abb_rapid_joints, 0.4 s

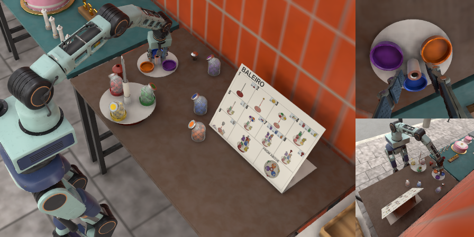R joints -11 75 12 55 9 40 116, 683 272 46, 11 33 -94, -94 34 1, 52. Torso joints 406. Base. Camera -202 -1103 1463, 39 53 -75, 81 -59 0
MoveAbsJ [-10.7,75.0,11.7,54.8,9.0,40.3,116.5], vmax, fine, tool0;
g_MoveTo 52.4;
Set_torso [406.4];
Set_base [0.0,0.0,0.0];

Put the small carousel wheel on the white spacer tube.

MoveAbsJ [-10.8,75.5,11.7,54.5,9.0,40.1,116.4], vmax, fine, tool0;
g_MoveTo 16.4;
